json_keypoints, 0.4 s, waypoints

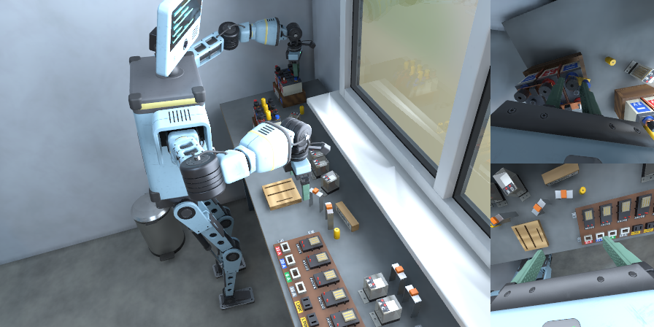R 333 -436 250, 0 1 -100, 0 -100 -1, 110. L 604 401 170, 0 1 -100, -49 -87 0, 31. Base. Camera 96 -1275 1113, 7 76 -65, 96 -22 -15
{"right": {"points": [332.4, -437.2, 370.1, 332.5, -371.0, 250.8, 332.5, -501.0, 249.5]}, "left": {"points": [604.3, 400.8, 289.8, 591.5, 379.3, 169.7, 616.7, 423.6, 169.9]}, "base": [0.0, 0.0, 0.000]}

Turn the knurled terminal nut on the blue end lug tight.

{"right": {"points": [332.3, -437.5, 370.1, 332.5, -371.3, 250.7, 332.5, -501.3, 249.4]}, "left": {"points": [604.4, 400.7, 290.8, 600.5, 392.0, 170.8, 607.7, 410.6, 170.8]}, "base": [0.0, -0.2, 0.000]}
